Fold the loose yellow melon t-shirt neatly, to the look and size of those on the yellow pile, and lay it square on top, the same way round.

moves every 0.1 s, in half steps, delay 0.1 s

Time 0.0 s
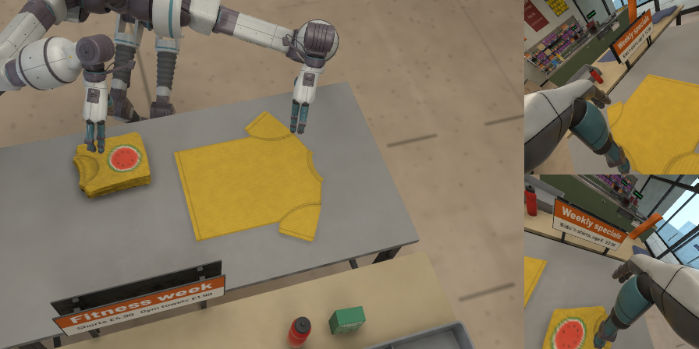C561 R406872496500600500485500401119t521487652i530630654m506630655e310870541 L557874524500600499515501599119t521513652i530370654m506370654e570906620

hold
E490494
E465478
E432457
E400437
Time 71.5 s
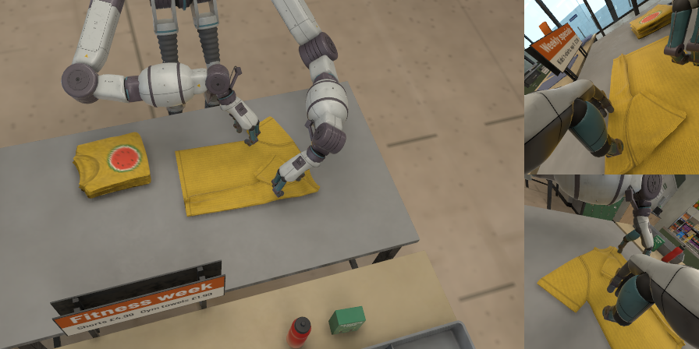C561 R514932537500600500572500431032t521532653i530583655m506584654e380885550 L555937491500600500581500559062t522484653i530401655m506401654e583903613

R451494488499514502500e462492510 L513494514498470499500t500498500i500502500m500501500
R449494488500514500500 L513492514498468499500t500501500i500499500m500499500
R448500487500514500500 L513496514498466499500t501500500m500499500
R446502486500514500500 L513494512498466501500
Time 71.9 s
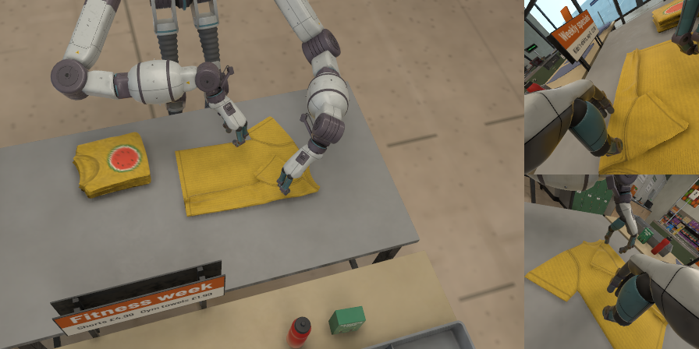C561 R504930535500600500564500424032t521532653i530583655m506584654e371883552 L558935494500600499565501576059t521482653i530403655m506402654e586906620

R446504484501512502500 L513496512498468501500
R446506484501512502500e458490515 L513498514498468499500m500501500
R448508485500514500500e458490517 L513500514498468499500
R448510487500514500500e457494519 L511502513498468499500t499500500
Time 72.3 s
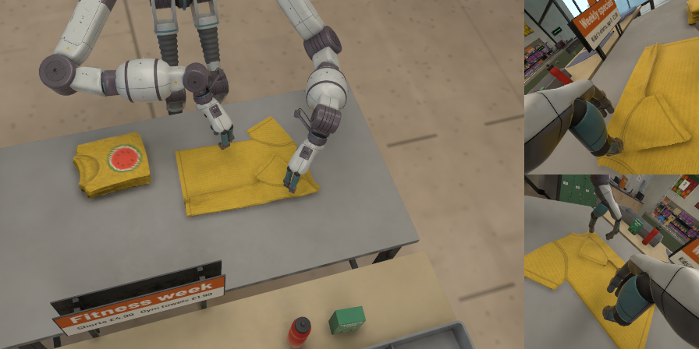C561 R492931532500600500557500418032t521532653i530583655m506584654e361882556 L561934497499600498544502590060t522482653i530402655m506401654e589910628

R449510488500514500500e461496518 L511504513498468499500
R449510488500514500500e463496519 L511506512498468499500
R452510486499512502500e465494519 L511508512498470499500
R456512487499512502500e470494518 L509508511499470498500
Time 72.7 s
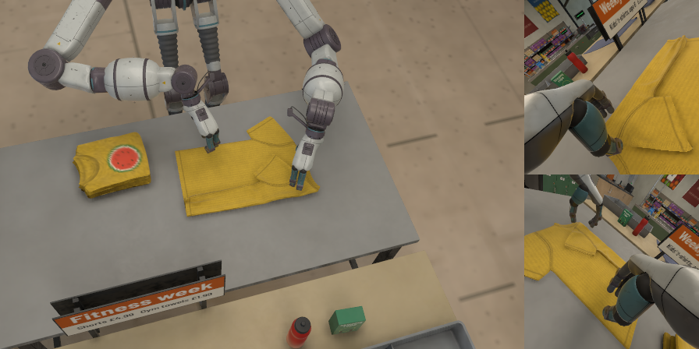C561 R481933529501600500548500412032t521532653i530583655m506584654e352881560 L564934500499600497521503598060t521482653i530402655m506402654e589914633

R458510488500512500500 L507510510499472498500
R461512491500512500500 L505514510498472499500
R463510489500510500500 L504514509498474499500
R465510490500510500500 L504516507500478500500
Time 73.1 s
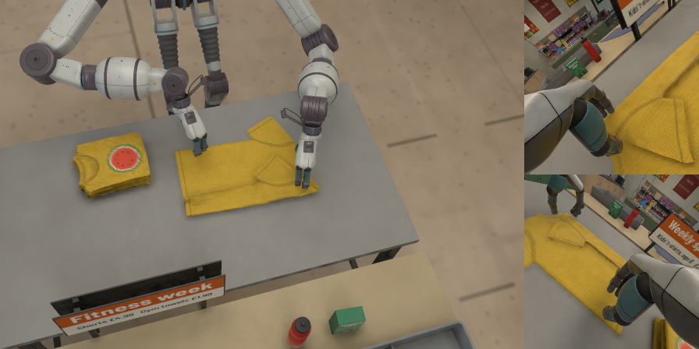C561 R472935527500600500540500408032t521532653i530583655m506584654e346880564 L566936502500600495500505600060t521482653i530402655m506402654e587918637

R465508490500510500500 L504514507500480500500
R469510491499510502500 L502516507498482499500
R473508492499508502500 L503514505498484499500
R475508493500508500500 L503514505500486500500
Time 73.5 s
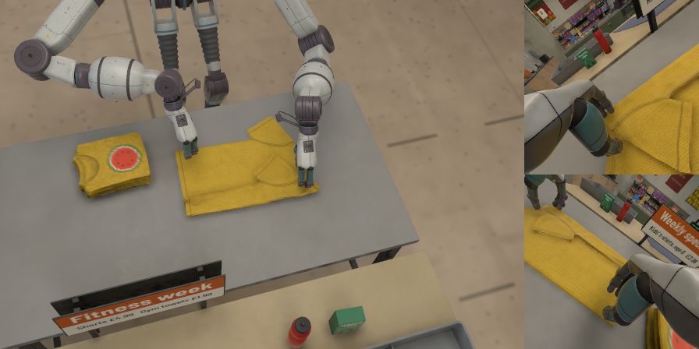C561 R465937525500600500533500406032t521532653i530583655m506584654e341880568 L566940503501600494484506599060t521482653i530402655m506402654e584921640

R477506493500506500500e486490506 L503512505501486498500
R481506494500506500500 L501512504501488498500
R488502497 L499506502
L500502500500498500500
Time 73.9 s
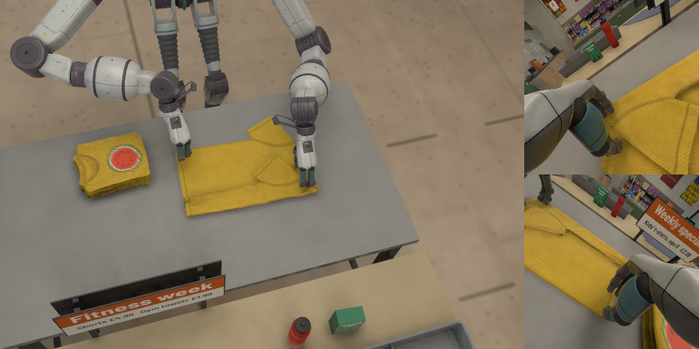C561 R460939523500600500528500404032t521532653i530583655m506584654e338878570 L567942504501600494474506596060t521482653i530402655m506402654e582924640

R500500500
hold
hold
L500504500
L500508500
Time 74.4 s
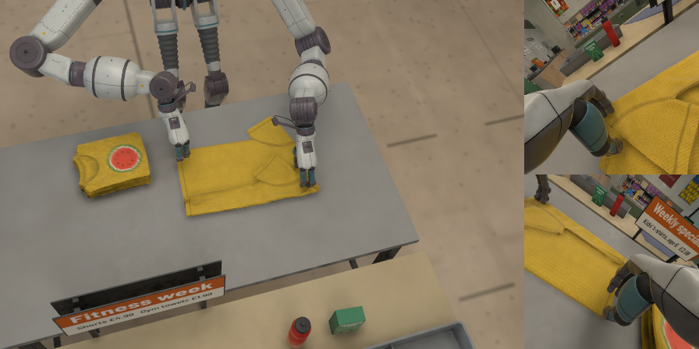C561 R459939523500600500528500404032t521532653i530583655m506584654e338878570 L567943504501600494473506596060t521482653i530402655m506402654e582924640

L500510500
L500508500
L500508500
L500510500
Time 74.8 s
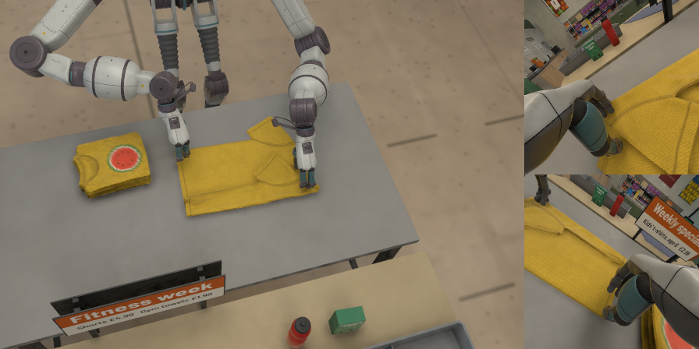C561 R459939523500600500528500404032t521532653i530583655m506584654e338878570 L567944504501600494473506596060t521482653i530402655m506402654e581924641

L500500500
hold
Lt501500500
hold
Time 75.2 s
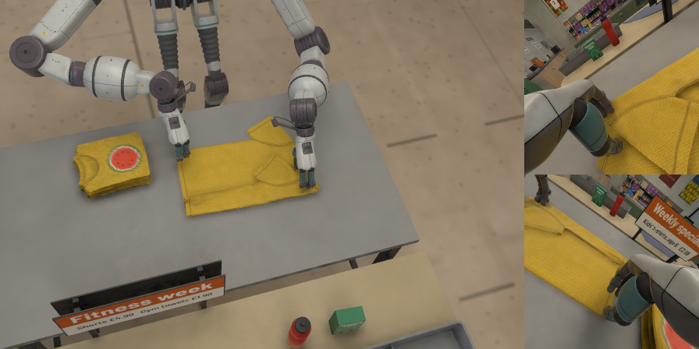C561 R459939523500600500528500404032t521532653i530583655m506584654e338878570 L567944504501600495473506596060t521482653i530402655m506402654e581924641

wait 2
Lm500499500
Lt500505500i500496500m500496500
L500502500t500509500i500492500m500492500
Lt500514500i500490500m500490500
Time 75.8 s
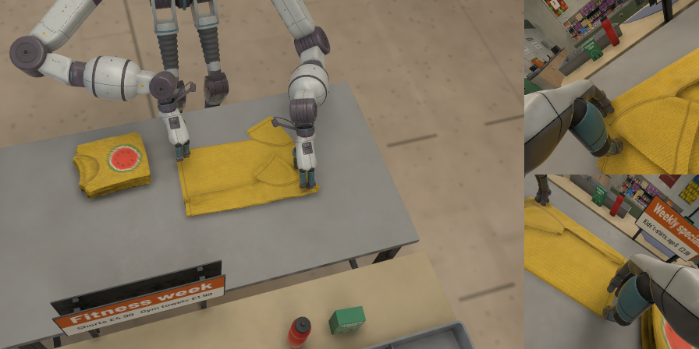C561 R459939523500600500528500404032t521532653i530583655m506584654e338878570 L567944504501600494473506596064t521484653i530400655m506400654e581924641

L500504500t500517500i500489500m500489500
Lt501519499i500489500m500489500
Lt501517498i500491500m500490500
Lt501512498m500494500
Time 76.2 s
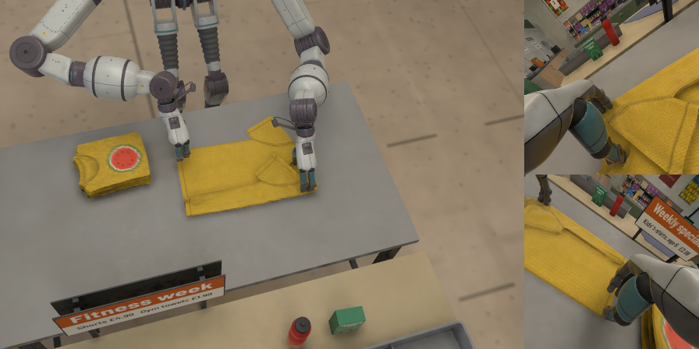C561 R459939523500600500528500404032t521532653i530583655m506584654e338878570 L567945504501600495473506596096t521503653i530386655m506387654e581924641

Lm500497500
Lt500502500
L500502500
Lt500492502i500502500m500501500
Lt500486502i500504500m500503500
L500504500t500482503i500507501m500504500
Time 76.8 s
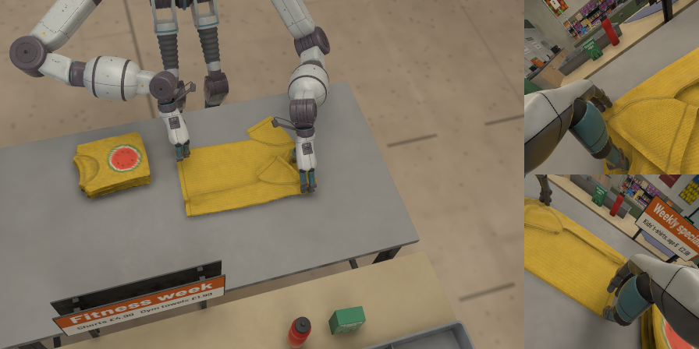C561 R459939523500600500528500404032t521532653i530583655m506584654e338878570 L567945504501600495473506596107t522510652i530383655m506382654e581925641

Lt500486502
L501504498t500492501m500503500
L501504498t500498500i500499500m500501500
Lt500500499
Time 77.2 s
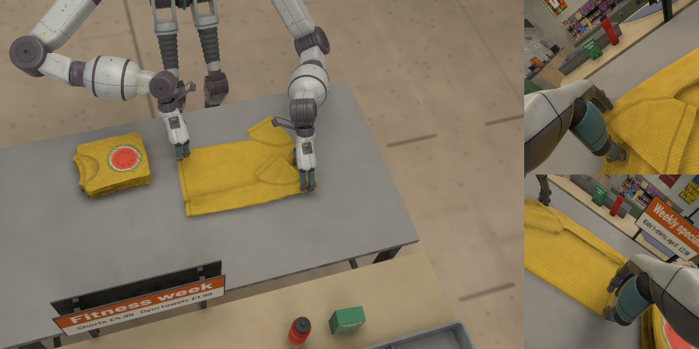C561 R459939523500600500528500404032t521532653i530583655m506584654e338878570 L567944505501600495473505596088t521497654i530390656m506386654e581924641

Lt500501499i500498499
L500502500
Lm500501500
Li500501500
